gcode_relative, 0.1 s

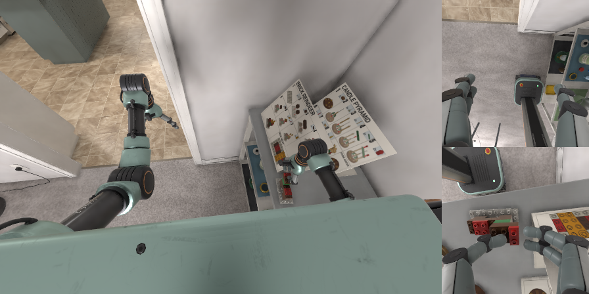R 347 -355 88, -3 2 -100, 100 -9 -3, 24, tips 0 -22 129, 12 20 130, -12 20 131. L 578 227 232, 0 0 -100, 0 -100 0, 126, tips 0 75 145, 12 -74 147, -12 -74 147. Base. Camera 118 -7 817, 49 -5 -87, -10 -99 0

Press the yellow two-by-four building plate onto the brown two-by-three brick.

T1 G91 G1 X-1.4 Y0.6 Z8.1 A0.1 B-0.2 C0.7 S24.3
